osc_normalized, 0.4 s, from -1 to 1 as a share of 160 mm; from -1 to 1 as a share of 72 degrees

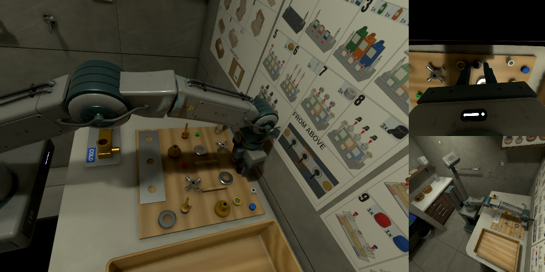R 777 -63 922, 14 1 -99, 9 -100 0, 30. Base. Camera 447 -379 1432, 33 63 -70, 94 -28 19

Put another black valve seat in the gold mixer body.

[0.001, 0.001, -0.093, 0.000, 0.000, 0.000, 0.45, 0.000, 0.000, 0.000]
